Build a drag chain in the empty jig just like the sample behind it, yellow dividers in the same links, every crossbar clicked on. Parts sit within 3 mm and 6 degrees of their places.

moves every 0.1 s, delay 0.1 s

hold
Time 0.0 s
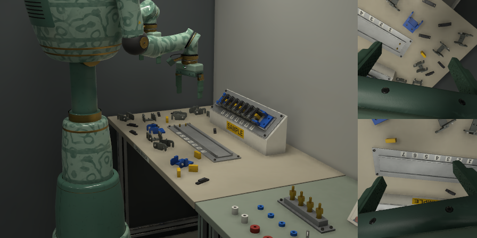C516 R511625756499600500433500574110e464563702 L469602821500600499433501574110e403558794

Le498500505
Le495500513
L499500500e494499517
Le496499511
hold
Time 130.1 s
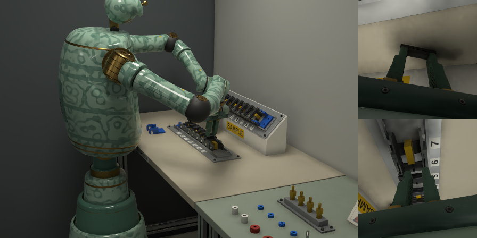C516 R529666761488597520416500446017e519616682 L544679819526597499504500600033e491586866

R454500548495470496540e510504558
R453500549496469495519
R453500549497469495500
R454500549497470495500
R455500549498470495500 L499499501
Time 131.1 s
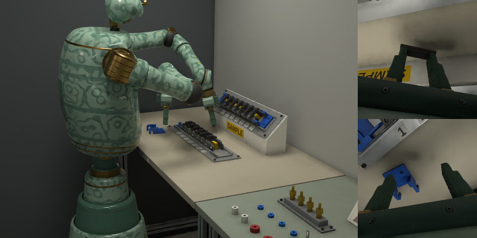C516 R481667811497600499510499401076e507617747 L542667817526596498508500600033e490578868

R482507520501488498500 L498488444500527501500
R492504509502495499500 L497495433500532500500
L496498428499535500500e521506459
R500500500501500500500 L496499427499536500500e519510457
L496499428499536500500e517515454
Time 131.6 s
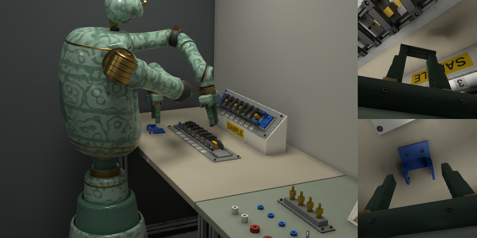C516 R474669819500600500526500403076e502618752 L541663785521597486557500582033e500580849

L495501431499534500500e513518455
L495501437499531500500e510520455
L497502453499523500500e505516466
L498503471499514500500e502511478
L499502487499507500500e501505490
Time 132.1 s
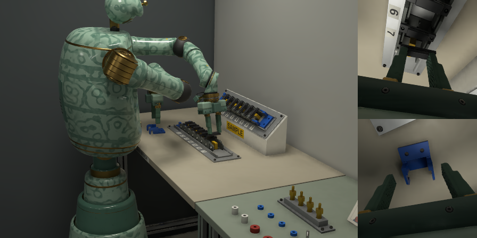C516 R474669819500600500526500403076e502618752 L539664754510597477591500542033e505588829

hold
L500500500
hold
R499501500 L500501499
R498510500 L501504498500501499500
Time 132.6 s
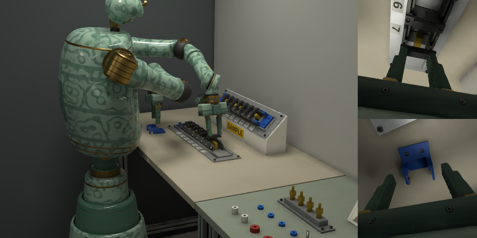C516 R474669819500600500526500403076e502619752 L539664752510597476592500539033e505589828

R497518499 L501507496
R497521499 L500509497501501499500
R498519500 L500509499
R499515500 L500512500
R500510500 L500514500
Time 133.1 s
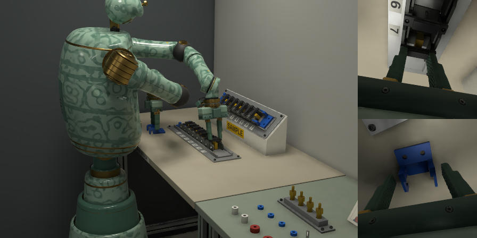C516 R473678819500600500526500403076e499624751 L539668751511597477593499538033e505591826

L500515500
R502502499500500500460 L500513500
R502501499500500500460 L500504500
R502500500500500500460 L500496500
R501500500500500500490 L500494500
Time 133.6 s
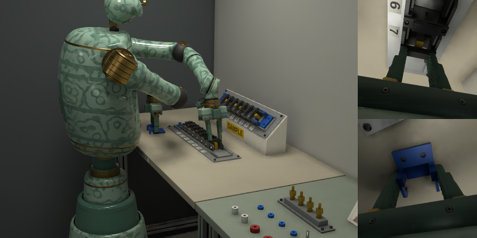C516 R473680819500600500526500403057e499625751 L539668751510597477593499538033e505591827

R499500500500500500490
R499500500500500500490
hold
hold
hold
L499502501
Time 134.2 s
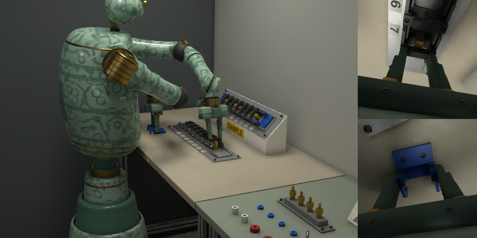C516 R473680819500600500526500403057e499625751 L539667751510597477593499538033e505591827

L499504501500500500510
L499504501500500500508
hold
L500500500
L500498500
L500490500
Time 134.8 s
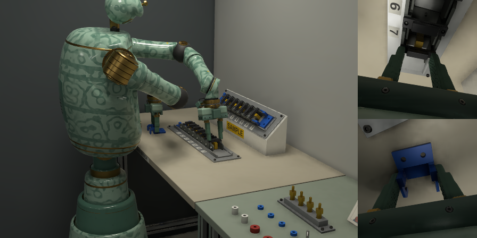C516 R473680819500600500526500403057e499625751 L539668752510597477593499538041e505591827

L499475501
L498442507500498500500
L495414516501497501500e494439520
L488422532503494502500e488439530
Re499501500 L481449546505492502535e484456538
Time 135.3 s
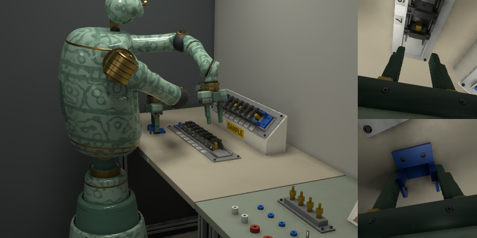C516 R474680819500600500526500403057e499625751 L538641756511597478591499540041e502570836

L478476556505490503500e482473544
L477492560505490504500e480483546
L476499562505489504500e477486545
R499497499 L475500562505489504500
R499483499 L475500561505489505500
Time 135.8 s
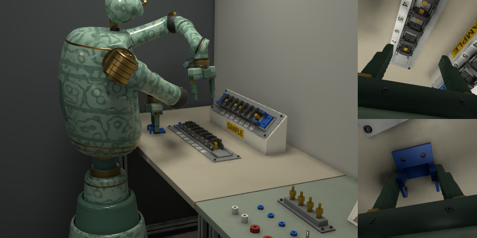C516 R474680819500600500526500403057e499625751 L526632786510599487583499556076e490560860

R500467499500501500500 L475500561505489505500
R505464494500503500500 L475500561505489505500
R511470487500507500500 L475500560505489505500
R522480474500514501500 L476500557505490505500
R532487462499520501500e531491463 L478500552504491505500
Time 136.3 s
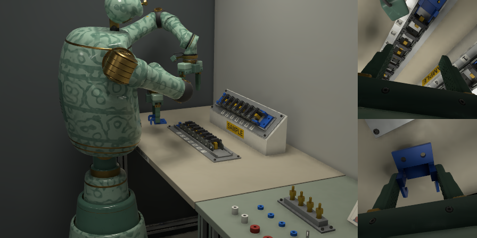C516 R477666815501600501519501402057e507615748 L513632817505600496570500571076e472559880

R544494454502529501500e534497446 L480503544505495505500
R496499500503500503500 L500500496499501499500
hold
hold
hold
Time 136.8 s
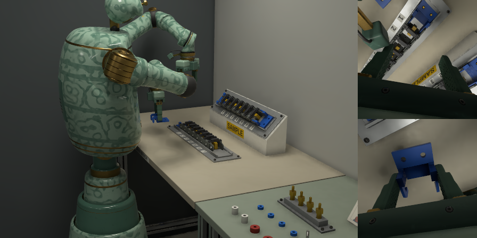C516 R478665812503600494521494402057e507613749 L513631820505600495566501575076e471559881

L499500500500501500503
L503496500501501501500
L509489501503501503497
L514478502504500503500
L514469501504500503500
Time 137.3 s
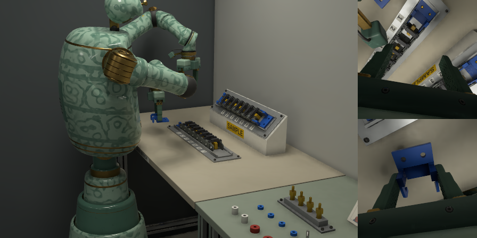C516 R478665812503600495521494402057e508613749 L515628820503600497566500575076e472556878

R502498497500502499500 L511468500503500503500
R507496491501505499500 L508475499
R518496479501511500500 L505485499
R530497465501519501500
R539498455501525501500
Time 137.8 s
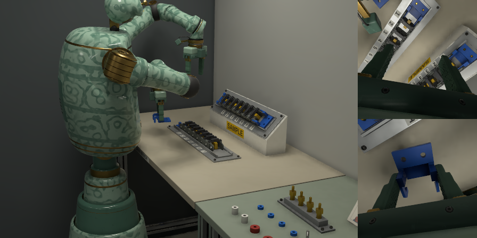C516 R483664806503600496509496401057e515611740 L520616821500600500566500575076e473550874

R544499450500529501500e526497442
R546499448500530501500 L499499500
R546500447501530501500
R546500447501530500500
R546500447501530500500
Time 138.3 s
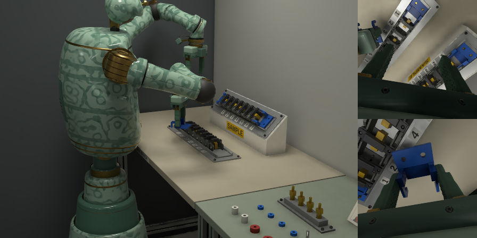C516 R507664780499600498458498409057e525609707 L520616821500600500566500575076e473550874

R547500448500530500500e497496441
R547500447500530500500
R545501449501529499500
R543501451501528499500
R535502460500523499500
